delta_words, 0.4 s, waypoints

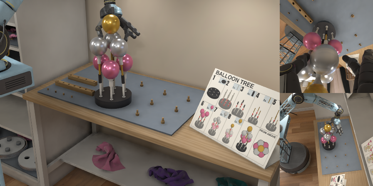R -136 579 1882, 10 90 -42, 97 1 26, 105, tips 0 -65 176, 30 119 162, 0 63 178, -30 125 157. Camera 910, 0 43 90, 100 0 0

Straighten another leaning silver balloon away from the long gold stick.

R up 5 open 1t500499500i500506495m500501500r500499501
